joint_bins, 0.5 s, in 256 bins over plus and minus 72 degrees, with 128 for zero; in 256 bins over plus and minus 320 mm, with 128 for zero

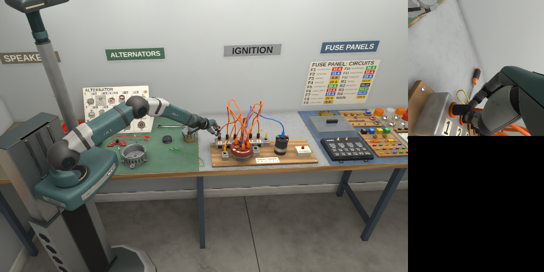R joints -63 69 60 -5 -44, 439 706 956, 56 18 -81, -12 98 13, 0, tips 13 37 122, 17 59 126, 6 45 63. Torso joints 745. Base. Camera 879 -550 1895, -32 75 -58, 93 38 -2

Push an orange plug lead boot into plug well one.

128 128 128 128 128 42 128 120 130 127 137 130 128 127 130 128 128 128 128
